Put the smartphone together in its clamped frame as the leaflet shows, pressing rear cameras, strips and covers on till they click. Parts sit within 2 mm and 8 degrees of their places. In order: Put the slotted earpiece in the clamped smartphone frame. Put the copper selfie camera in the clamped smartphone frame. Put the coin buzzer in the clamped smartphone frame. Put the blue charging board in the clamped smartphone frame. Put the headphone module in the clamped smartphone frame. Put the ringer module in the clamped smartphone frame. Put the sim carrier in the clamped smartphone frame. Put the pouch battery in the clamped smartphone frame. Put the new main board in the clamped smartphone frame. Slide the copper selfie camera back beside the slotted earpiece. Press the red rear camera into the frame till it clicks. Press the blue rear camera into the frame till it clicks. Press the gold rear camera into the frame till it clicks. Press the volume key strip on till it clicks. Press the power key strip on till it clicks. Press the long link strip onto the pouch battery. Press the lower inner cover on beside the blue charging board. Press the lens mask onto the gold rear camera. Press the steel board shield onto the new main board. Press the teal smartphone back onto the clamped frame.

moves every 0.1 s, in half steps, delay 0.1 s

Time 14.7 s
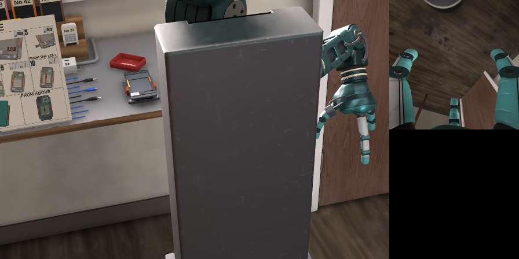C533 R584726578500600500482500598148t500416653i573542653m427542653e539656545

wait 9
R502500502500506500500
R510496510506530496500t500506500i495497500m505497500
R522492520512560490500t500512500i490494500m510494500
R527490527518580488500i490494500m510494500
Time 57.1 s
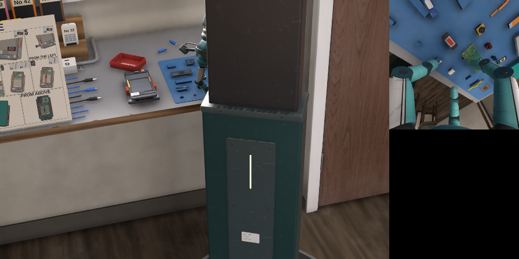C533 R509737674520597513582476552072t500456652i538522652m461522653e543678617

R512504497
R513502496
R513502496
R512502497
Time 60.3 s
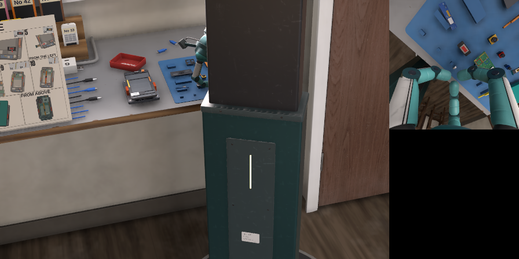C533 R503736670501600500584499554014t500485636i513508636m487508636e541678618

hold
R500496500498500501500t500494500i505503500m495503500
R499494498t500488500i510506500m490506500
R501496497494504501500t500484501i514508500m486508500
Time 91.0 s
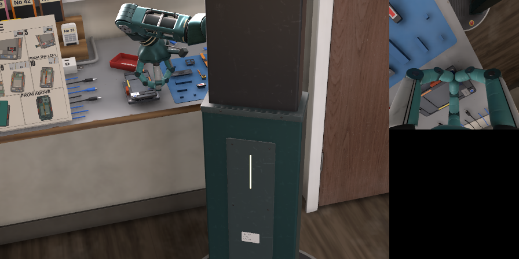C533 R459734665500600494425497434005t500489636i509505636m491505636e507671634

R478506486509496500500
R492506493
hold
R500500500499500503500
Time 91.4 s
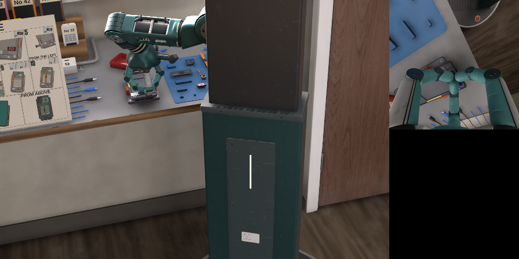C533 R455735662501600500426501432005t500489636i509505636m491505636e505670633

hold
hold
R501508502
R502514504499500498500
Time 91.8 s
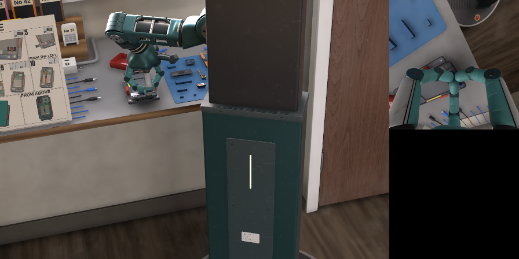C533 R455735662499600500426500432005t500489636i509505636m491505636e505671633

R501512502
R500506500
R501504502
hold
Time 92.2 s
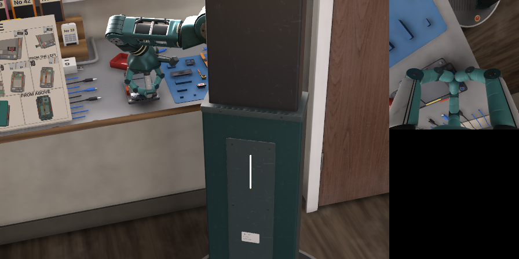C533 R455737663500600500426500432005t500490636i509505637m491505636e505670633

R499502503
hold
R498502501
R499502498
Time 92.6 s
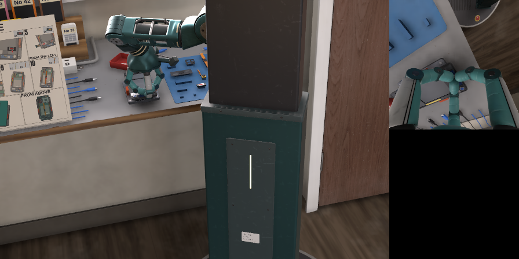C533 R455737663500600500426500432005t500490636i509505637m491505636e504670633

hold
R502502499
R504500503
hold
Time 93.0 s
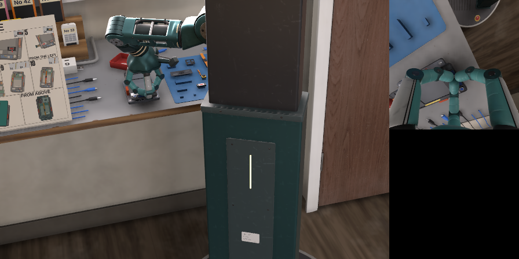C533 R455738663500600500426500432005t500490636i509505636m491505636e505670633

R502500504
R500500504
R497500504
R496500502
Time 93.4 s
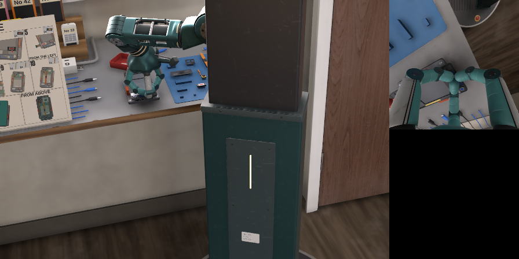C533 R455738663500600499427500432005t500490636i509505637m491505636e504670633

R497500499
R501500497
R504502498
R504502500
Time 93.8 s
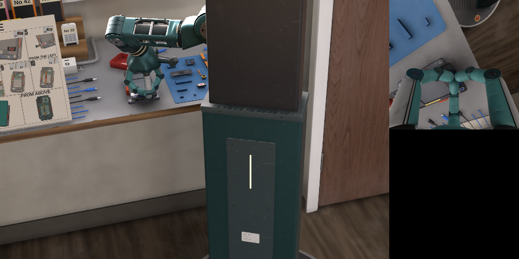C533 R455738662500600500426500432005t500490636i509505637m491505636e505670633

hold
R501502502t500504497i495497496m505497496
Rt500501499i498499499m502499499
Rt500499500i501500500m499500500
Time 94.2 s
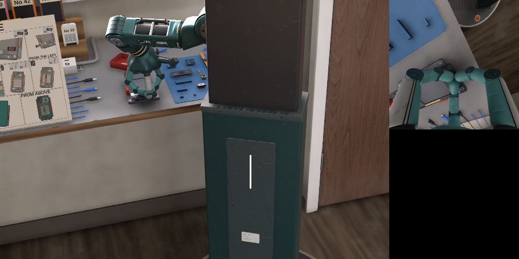C533 R455738663500600500426500432005t500490636i509505636m491505636e505670633

Rt500498500i501501500m499501500
Rt500497500i502501500m498501500
R501502502t500497500i503502500m497502500
Ri503502501
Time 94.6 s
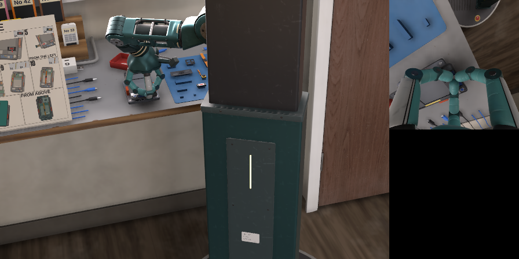C533 R455738663500600500426500432007t500488636i510506636m490506636e505670633

hold
Rt500499501i502501502
R500500500t500499501i502501502
R500496500i503502502m499501501
R500486500t500499500
R500476500i502501500
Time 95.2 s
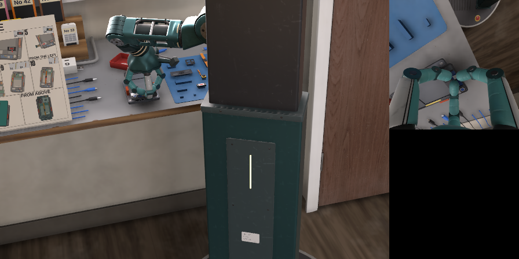C533 R455737663500600500426500432012t500486636i513507637m488507636e505670633

R500472500i499500499
R500472500
R500482500
Ri499499500
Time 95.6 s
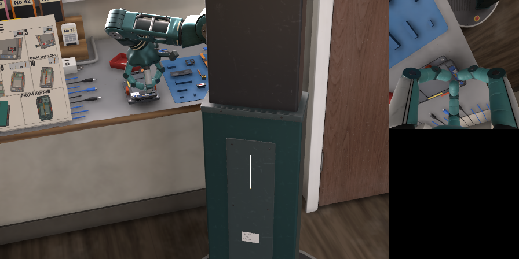C533 R455731663500600500426500432014t500485636i514508637m487507637e505671633

hold
hold
R481500507500512500500t500499500i501500500m499501500
R461500516500526500500
R440500527501546502500
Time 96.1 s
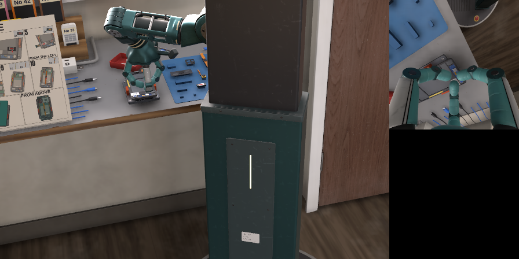C533 R453731664500600500423500437014t500485636i513508637m487508637e500668635

R431500531502564504500
R440498529500580504500
R459498520500590504500
R479498512500596504500
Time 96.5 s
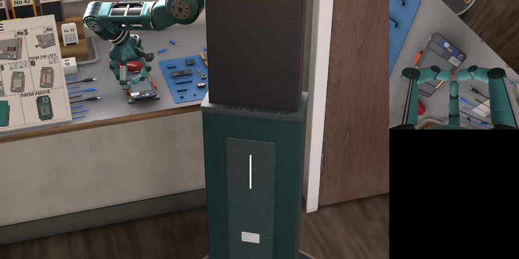C533 R441732669498600501404498473015t500484636i514508637m486508637e485656643

R492498506498596505500
R495500504496596506500
R495500504496596506500
R501500502496596506500
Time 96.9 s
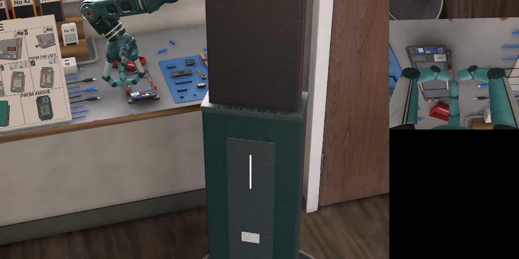C533 R437731671495600502409495541015t500484636i514508637m486508637e479647651

R513502494495596504500
R527500487493596503500
R541500483493596503500
R548500479495594503500
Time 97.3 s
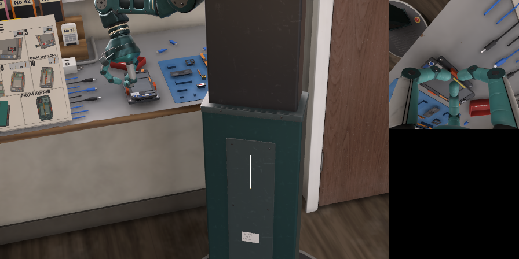C533 R440731670494600503465495594015t500484636i514508637m486508637e496661650

R550500478494596501500
R544502481493596499500
R537502485492596497500
R529502486494596496500
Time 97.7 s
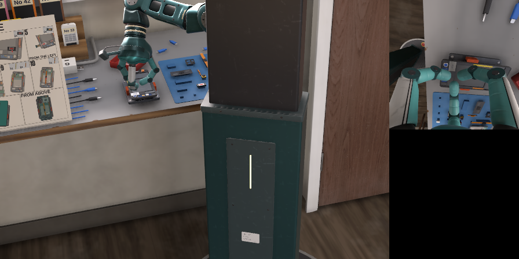C533 R450731665496600502533499594015t500484636i514508637m486508637e513672642

R523500489496596495500
R518500491496596497500
R517500494499592498500
R541502502499570498500
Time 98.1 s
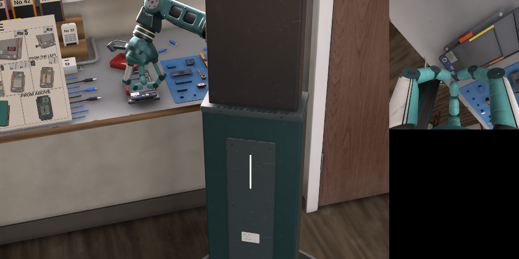C533 R454731663499600500586500551015t500484636i514508637m486508637e525676633

R571500510500544500500
R597500518500520500500
R611500522
R616502524
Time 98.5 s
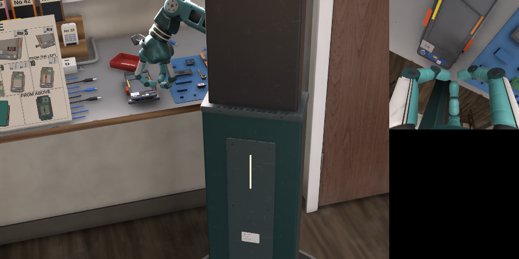C533 R470731666500600500597500524015t500484636i514508637m486508637e538678625

R616502524
R613502523501500497500
R608502521
R595500517
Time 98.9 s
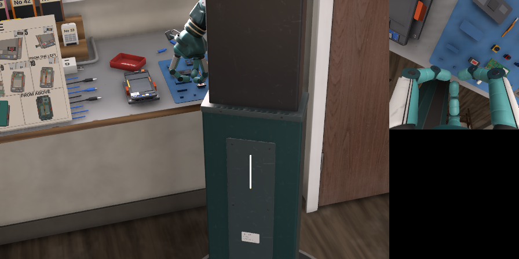C533 R494731670499600500597501524015t500484636i514508637m486508637e543678616

R579502513
R555508509
R532514507
R514512502
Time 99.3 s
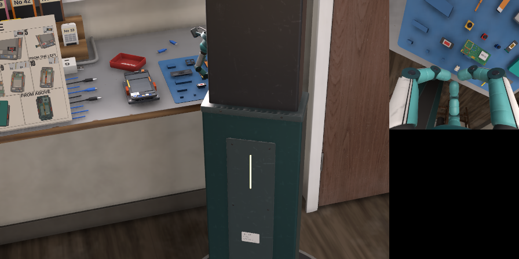C533 R509732673500600500597500524015t500484636i514508637m486508637e542677613

hold
R500502500
hold
R501502502
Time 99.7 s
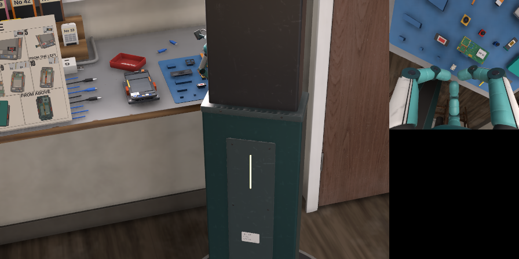C533 R510733673500600500597500524015t500484636i514508637m486508637e542677613

R501514502500504500500
R498526501500506500500
R498530501500506500500
R500528500500504500500
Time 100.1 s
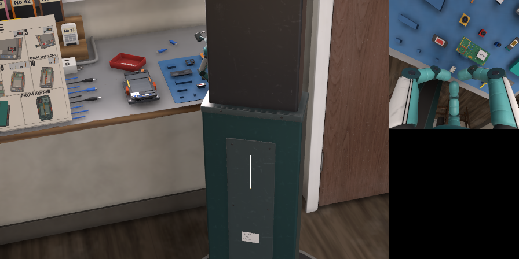C533 R510737673501600500598499522015t500484636i514508637m486508637e542677613

R500522500
R500514500501502502500
R500508500
R500504500500500500500
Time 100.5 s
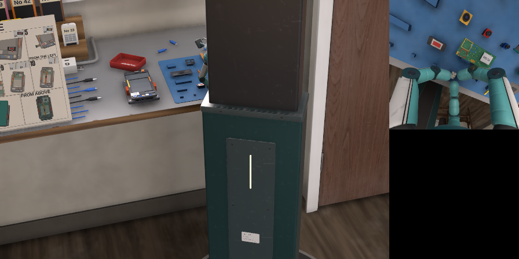C533 R510741673500600500598500520015t500484636i514508637m486508637e542677613

hold
hold
hold
Rt500505500i495497500m505497500
hold
